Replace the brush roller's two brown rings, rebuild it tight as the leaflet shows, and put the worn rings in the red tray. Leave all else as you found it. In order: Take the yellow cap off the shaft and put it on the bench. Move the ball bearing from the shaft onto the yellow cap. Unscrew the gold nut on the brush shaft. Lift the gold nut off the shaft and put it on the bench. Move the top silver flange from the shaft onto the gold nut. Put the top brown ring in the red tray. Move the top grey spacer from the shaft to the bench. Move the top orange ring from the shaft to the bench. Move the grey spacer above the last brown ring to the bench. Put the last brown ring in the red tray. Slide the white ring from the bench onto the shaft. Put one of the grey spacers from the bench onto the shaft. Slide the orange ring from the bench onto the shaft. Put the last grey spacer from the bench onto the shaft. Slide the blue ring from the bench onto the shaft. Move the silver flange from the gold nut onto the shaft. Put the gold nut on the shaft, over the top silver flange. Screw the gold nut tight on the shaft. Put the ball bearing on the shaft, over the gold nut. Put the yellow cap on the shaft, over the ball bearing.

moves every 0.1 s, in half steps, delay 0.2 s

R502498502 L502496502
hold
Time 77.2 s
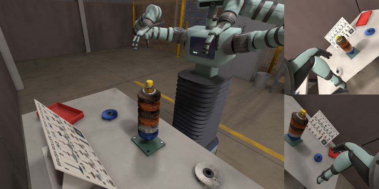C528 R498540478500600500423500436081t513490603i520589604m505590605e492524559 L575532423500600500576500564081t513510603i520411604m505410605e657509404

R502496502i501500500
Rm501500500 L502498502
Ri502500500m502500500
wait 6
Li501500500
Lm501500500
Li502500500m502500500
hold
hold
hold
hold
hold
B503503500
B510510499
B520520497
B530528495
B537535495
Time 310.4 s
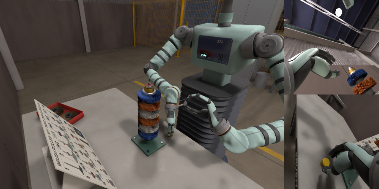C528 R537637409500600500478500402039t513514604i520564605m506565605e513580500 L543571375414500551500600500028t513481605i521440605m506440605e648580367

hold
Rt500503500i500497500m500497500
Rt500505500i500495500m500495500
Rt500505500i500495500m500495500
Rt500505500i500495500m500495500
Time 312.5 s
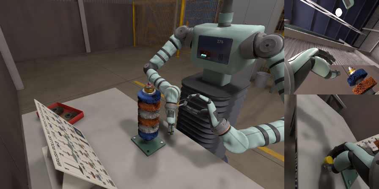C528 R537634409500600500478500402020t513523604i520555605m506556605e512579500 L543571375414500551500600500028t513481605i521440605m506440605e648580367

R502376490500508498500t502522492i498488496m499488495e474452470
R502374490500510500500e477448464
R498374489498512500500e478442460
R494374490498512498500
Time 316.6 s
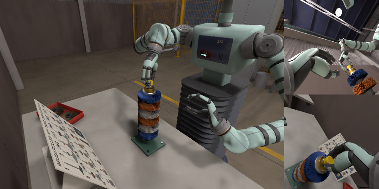C528 R507559397500600499446499416019t513523604i520554605m506556605e497539484 L544571375414500551500600500028t513481605i521440605m506440605e648580367

R499516504t502521493
Rt502522492i498489496m500488496
hold
R499514504
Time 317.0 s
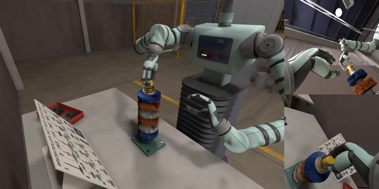C528 R507560396499600499447499415019t513523604i520554604m505555604e497540484 L544571375414500551500600500028t513481605i521440605m506440605e648580367

R499502504
R499492504
R499490504
hold
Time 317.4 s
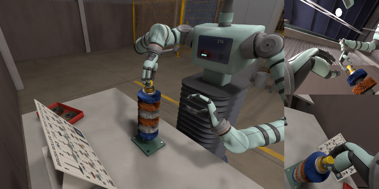C528 R507559396500600500447499415019t513523604i520554605m506555604e497539484 L543571375414500551500600500028t513481605i521440605m506440605e648580367

hold
R501496504
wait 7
Rt502521493i499490497m499489496
Rt501511497i499495499m499494498
Rt500499500i499500500m501500500
Ri499501500m500501500
Rt500499500i500502500m500501500
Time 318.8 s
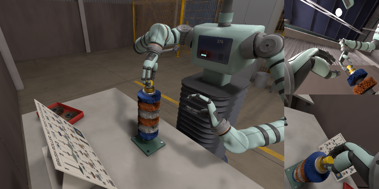C528 R507559396500600500447499415021t513522604i520555605m506556605e497539484 L543571375414500551500600500028t513481605i521440605m506440605e648580367

Rt500499500i500502500m500502500
Rt500497500i500503500m500503500
Rt500494500i500506500m500506500
Rt500496500i500505500m500504500
Ri500503500
R502498502
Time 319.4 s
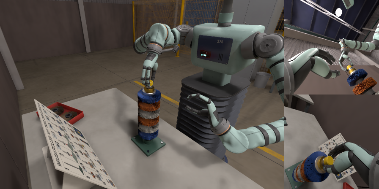C528 R507559397500600500446500416031t513517604i520561605m506562605e497539484 L543571375414500551500600500028t513481605i521440605m506440605e648580367

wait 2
R501492504t500499500i500501500
R499470504t500494500i500506500m500506500
R499448506t500488500i500512500m500512500
R496440518t500488500i500512500m500512500
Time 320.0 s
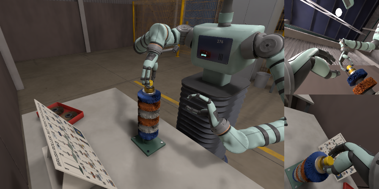C528 R507559397500600500446500416034t513516604i520562605m506563605e497539484 L543571375414500551500600500028t513481605i521440605m506440605e648580367

R491436533
R484432554498500500500i500503500
R480430571
R478432581
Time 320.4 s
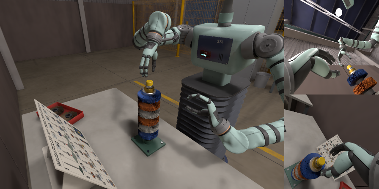C528 R505547400500600500446499416058t512504604i520575605m506575605e495531486 L543571375414500551500600500028t513481605i521440605m506440605e648580367

R480438581
R483450568502500498500e490472551
R487460550e496478534
R494478527e498488518
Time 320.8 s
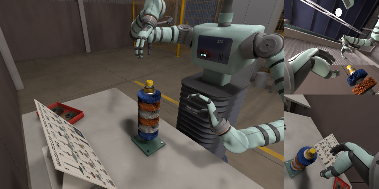C528 R501533416500600498447498416060t512503604i520576605m506576605e491522500 L543571375414500551500600500028t513481605i521440605m506440605e648580367

R500492510502500500500e500496502
hold
hold
hold
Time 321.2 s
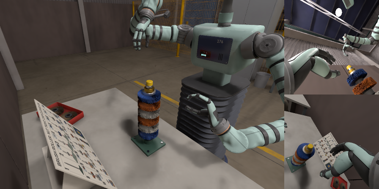C528 R499528423500600499447500415060t512503604i520576605m506576605e490519505 L543571375414500551500600500028t513481605i521440605m506440605e648580367

hold
hold
hold
hold
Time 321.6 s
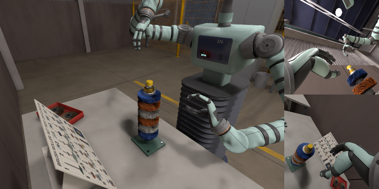C528 R499528423500600500446500416060t512503604i520576605m506576605e490519505 L543571375414500551500600500028t513481605i521440605m506440605e648580367

hold
hold
hold
hold
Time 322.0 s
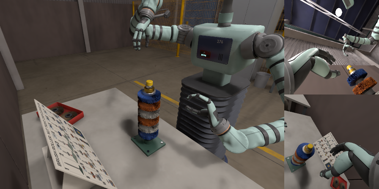C528 R499528422500600500446500416060t512503604i520576605m506576605e490519505 L543571375414500551500600500028t513481605i521440605m506440605e648580367

hold
hold
hold
hold
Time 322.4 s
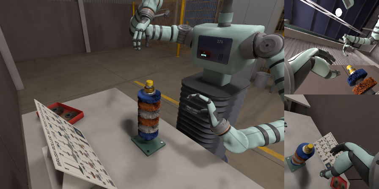C528 R499528423500600500446500416060t512503604i520576605m506576605e490519505 L543571375414500551500600500028t513481605i521440605m506440605e648580367

done
